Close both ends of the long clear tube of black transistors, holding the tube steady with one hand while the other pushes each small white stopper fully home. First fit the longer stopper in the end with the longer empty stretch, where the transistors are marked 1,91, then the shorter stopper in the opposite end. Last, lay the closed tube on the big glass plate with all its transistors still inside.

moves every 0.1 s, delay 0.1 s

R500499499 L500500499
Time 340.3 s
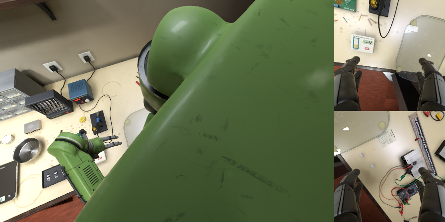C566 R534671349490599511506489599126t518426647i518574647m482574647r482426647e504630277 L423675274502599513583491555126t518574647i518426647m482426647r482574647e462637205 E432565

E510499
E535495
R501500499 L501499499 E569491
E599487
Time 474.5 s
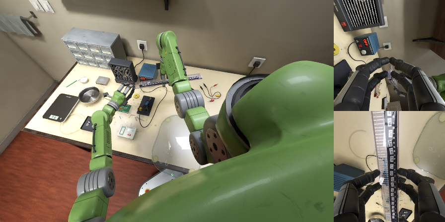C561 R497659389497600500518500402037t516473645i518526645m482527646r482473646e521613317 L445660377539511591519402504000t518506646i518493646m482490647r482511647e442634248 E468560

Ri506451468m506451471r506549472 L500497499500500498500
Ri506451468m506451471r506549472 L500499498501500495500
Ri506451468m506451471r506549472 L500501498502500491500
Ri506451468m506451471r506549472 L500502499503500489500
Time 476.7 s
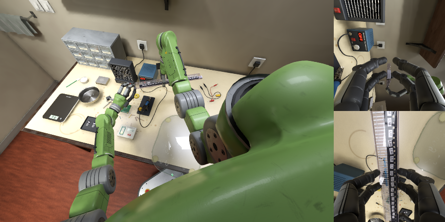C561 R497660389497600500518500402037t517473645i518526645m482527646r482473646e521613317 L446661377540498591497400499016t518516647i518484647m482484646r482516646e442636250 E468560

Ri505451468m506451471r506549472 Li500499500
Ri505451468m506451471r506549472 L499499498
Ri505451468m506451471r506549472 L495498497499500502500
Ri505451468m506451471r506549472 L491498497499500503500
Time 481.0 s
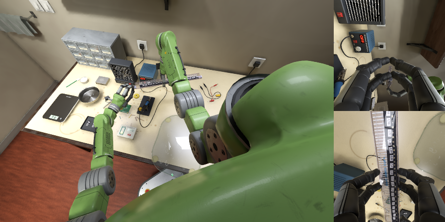C561 R497660389498600500519500402037t518473645i518526645m482527646r482474645e521613317 L444661377540500592500400500000t518506646i518493646m482498642r482510646e441636249 E468560

R499499498 L501499499
L501499499
hold
hold
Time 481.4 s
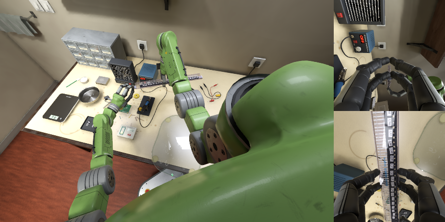C561 R497660389498600500519500402037t518473645i518526645m482527646r482474645e521613317 L444661377540500591500400500000t518506646i518493646m482496644r482508646e441636250 E468560

L492497496500501503500i500504498
L485495493500501507500
L488495490499503515500
R500498498 L496496488499504523500
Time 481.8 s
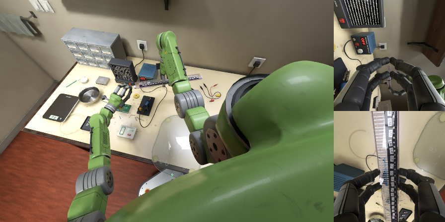C561 R497660389497600500518500402037t518473645i518526645m482527646r482474645e521613317 L440660375541503591507400500000t518506646i518494646m482494645r482508646e440636249 E468560

L502496488499505527500
L503497488499505528500
L504497488499506528500
L504497488499506528500m500502500
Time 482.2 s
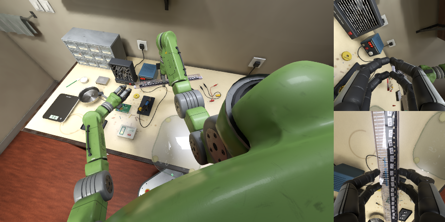C561 R497660389497600500518500402037t518473645i518526645m482527646r482474645e521613317 L441660371543522588544410501000t518506646i518494646m482494645r482508646e441634245 E468560

L504497489499505527500
L504497489499505527500m500503499r500496498
L506498490498506528500
L507499491498506528500
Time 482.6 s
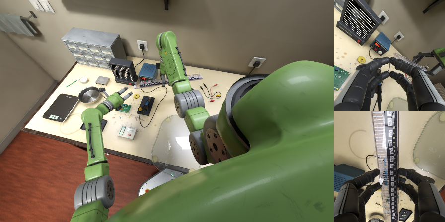C561 R497660389497600499518500402037t518473645i518526645m482527646r482474645e521613317 L442659367537540584576435498000t518506646i518494646m482494645r482507646e444633241 E468560

L508500492499505528500
L508501492499505528500
L509500492499505527500
L508500493499505526500i500503499
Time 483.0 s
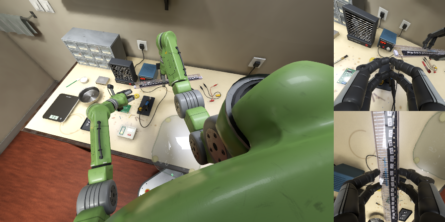C561 R497660389497600500518500402037t518473645i518526645m482527646r482474645e521613317 L445660364524555580595470492000t518506646i518494646m482494645r482507646e447632238 E468560

L507500494499504523500
L505501494499503518500
L503499496500502510500
hold
